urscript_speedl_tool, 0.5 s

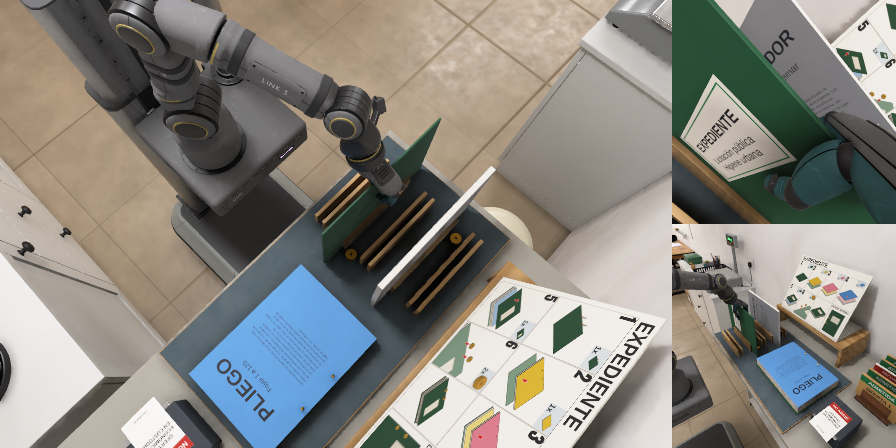R 83 835 327, -10 99 9, 71 13 -69, 0, tips 13 31 103, 20 43 105, 4 44 105. Base. Camera 1833, 0 95 30, 100 0 0

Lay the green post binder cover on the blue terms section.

speedl(in_tool([0.000, -0.013, -0.093, 0.00, 0.00, 0.00]), a=5)
rq_move(255)
set_thumb([0.000, 0.000, 0.000])
set_index([0.000, 0.000, 0.000])
set_middle([0.000, 0.000, 0.000])
set_base([0.000, 0.000, 0.000])
